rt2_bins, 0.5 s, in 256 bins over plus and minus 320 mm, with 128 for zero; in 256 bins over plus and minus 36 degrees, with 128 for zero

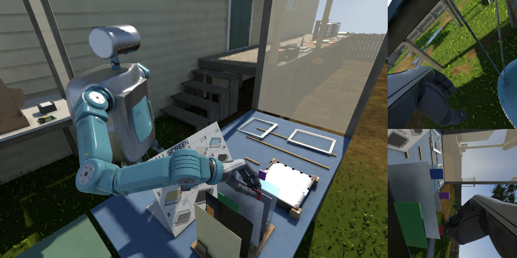R 630 -455 1130, 70 -20 -68, 44 88 19, 0, tips 16 41 124, 22 50 126, 8 51 125. L 90 256 613, 0 0 -100, -98 21 0, 40, tips 15 -19 125, 21 -75 125, 4 -75 126. Base. Camera 536 -846 1552, -15 85 -50, 99 15 -4

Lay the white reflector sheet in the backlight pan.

0 128 128 173 130 128 128 255 128 128 128 128 128 128 128 128 128 128 128 128 128 128 128 147 128 128 128 128 128 128 128 128 128 128 128 128
